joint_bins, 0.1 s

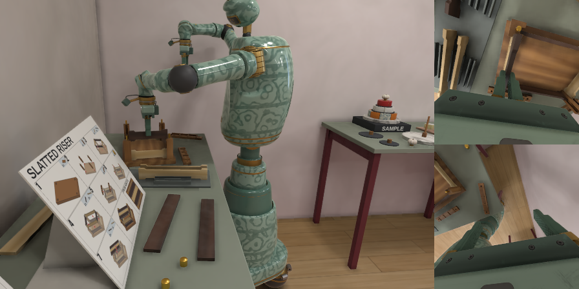R joints 166 63 -147 119 -96 106 -172, 361 -343 372, 0 -1 -100, -1 -100 1, 110. L joints 83 45 -91 104 110 -100 107, 459 212 140, 0 0 -100, 29 -96 0, 7. Torso joints 378. Base. Camera 182 1414 485, -1 -95 -31, -100 0 4

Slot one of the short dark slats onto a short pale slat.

128 128 128 128 128 128 128 255 125 128 128 128 125 130 127 0 128 128 128 128
